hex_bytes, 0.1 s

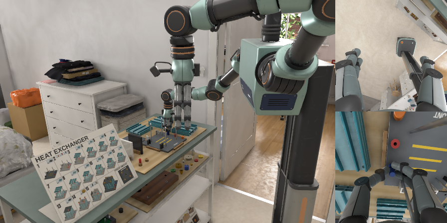R -12 696 1607, 0 100 -1, -43 -1 -90, 5, tips 0 -11 145, 12 8 145, -12 14 146. L 35 244 668, 0 100 0, 8 0 100, 126, tips 0 75 145, 12 -74 147, -12 -74 147. Base. Camera 759, -1 33 94, 100 3 0

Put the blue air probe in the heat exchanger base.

800800800800800800FFF800800800800800800800800800800800800800800800000800800800800800800800800800800800800
